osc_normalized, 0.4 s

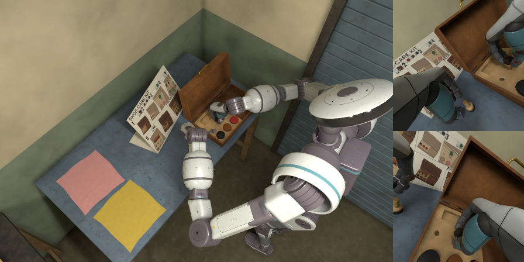R 579 -149 81, -6 2 -100, 95 -29 -6, 19, tips 22 38 153, 29 78 154, 6 77 153. L 628 56 100, 0 0 -100, -90 43 0, 24, tips 22 -36 153, 30 -80 154, 6 -81 155. Base. Camera 105 748 1608, 30 -43 -85, -83 -56 0

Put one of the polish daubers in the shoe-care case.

[0.004, 0.001, -0.002, 0.000, 0.000, 0.000, 0.93, 0.000, 0.000, 0.000, 0.000, 0.000, 0.000, 0.000, 0.000, 0.000, 0.008, -0.021, -0.025, 0.000, 0.000, 0.000, 0.59, 0.000, 0.000, 0.000, 0.000, 0.000, 0.000, 0.000, 0.000, 0.000, 0.000, 0.000, 0.000]
